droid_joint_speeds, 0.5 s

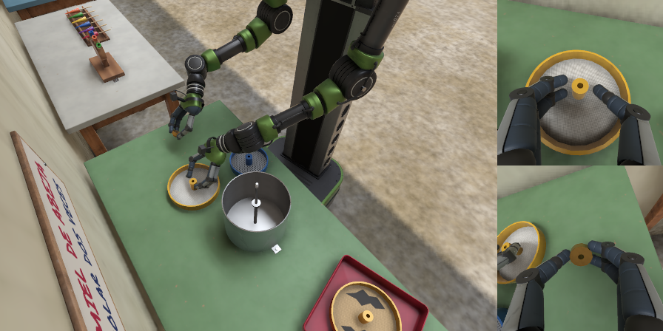R joints 17 -17 96 69 -56 42, 502 -231 69, 73 -2 -69, -21 -96 -19, 24, tips 0 -21 146, 12 20 147, -12 20 146. L joints -27 5 70 58 -29 49, 588 -50 41, 77 -11 -63, -13 -99 1, 37, tips 0 28 145, 12 -26 146, -12 -26 146. Torso joints 699. Base. Camera 872 429 840, -45 -39 -81, -66 75 0

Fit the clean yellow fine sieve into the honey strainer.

[0.00, 0.00, 0.00, 0.00, 0.00, 0.00, 0.93, 0.000, 0.000, 0.000, 0.000, 0.000, 0.000, 0.000, 0.000, 0.000, -0.01, 0.02, -0.06, 0.04, 0.06, -0.03, 0.82, 0.000, -0.012, 0.000, 0.000, 0.010, 0.000, 0.000, 0.010, 0.000, 0.000, 0.000, 0.000, 0.000]
